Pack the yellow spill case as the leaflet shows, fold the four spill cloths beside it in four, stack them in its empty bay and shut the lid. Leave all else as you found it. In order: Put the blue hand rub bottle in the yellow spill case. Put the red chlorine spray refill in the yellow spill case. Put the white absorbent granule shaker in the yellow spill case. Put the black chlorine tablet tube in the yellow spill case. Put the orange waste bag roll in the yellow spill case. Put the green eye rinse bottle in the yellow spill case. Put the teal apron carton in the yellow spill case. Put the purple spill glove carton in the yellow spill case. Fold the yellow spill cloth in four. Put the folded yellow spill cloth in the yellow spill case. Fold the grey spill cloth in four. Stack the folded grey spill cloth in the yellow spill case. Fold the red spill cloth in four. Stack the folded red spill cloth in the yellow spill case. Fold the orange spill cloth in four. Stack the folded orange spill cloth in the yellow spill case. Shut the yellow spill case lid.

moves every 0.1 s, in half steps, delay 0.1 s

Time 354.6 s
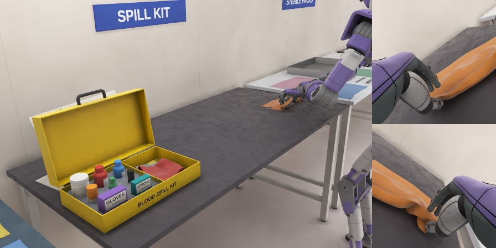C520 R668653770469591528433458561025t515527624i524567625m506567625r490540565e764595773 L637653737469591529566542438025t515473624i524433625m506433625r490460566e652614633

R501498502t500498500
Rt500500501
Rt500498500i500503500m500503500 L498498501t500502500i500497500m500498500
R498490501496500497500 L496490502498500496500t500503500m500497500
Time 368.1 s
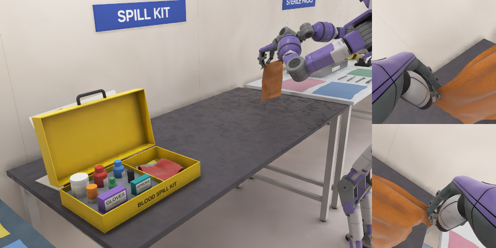C520 R644598792488599512428483567000t516547621i524557624m504555624r490543556e742563785 L609598753487599511572517433000t516458622i523443625m506445624r490457556e629587663

hold
hold
hold
hold
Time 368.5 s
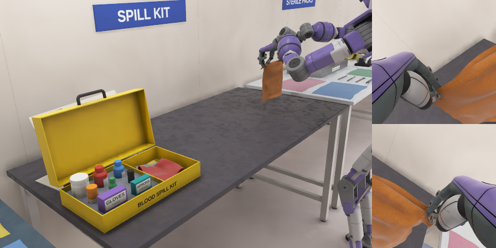C520 R644598792488599512428483567000t516547621i524557624m504555624r490543556e742563785 L609598753487599511572517433000t516458622i523443625m506445624r490457556e629587663

hold
hold
hold
hold
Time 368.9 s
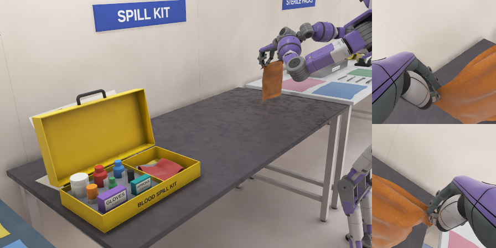C520 R644598792488599512428483567000t516547621i524557624m504555624r490543556e742563785 L609598753487599511572517433000t516458622i523443625m506445624r490457556e629587663

hold
hold
hold
hold
hold
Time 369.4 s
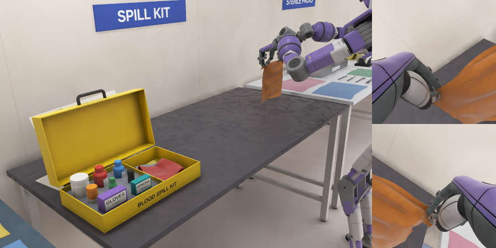C520 R644598792488599512428483567000t516547621i524557624m504555624r490543556e742563785 L609598753487599511572517433000t516458622i523443625m506445624r490457556e629587663

hold
hold
hold
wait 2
R502510499499500498500 L500512500499500498500
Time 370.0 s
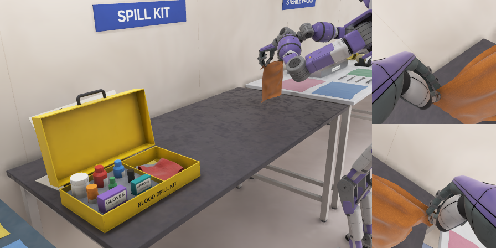C520 R644598792488599512428483567000t516547621i524557624m504555624r490543556e742563785 L609598753487599511572517433000t516458622i523443625m506445624r490457556e629587663

R503522496498500496500 L502522499498498496500
R506530493496498497500 L506530495497498495500
R510530489496498497500 L510530489497500495500
R516526483496500497500 L515526484
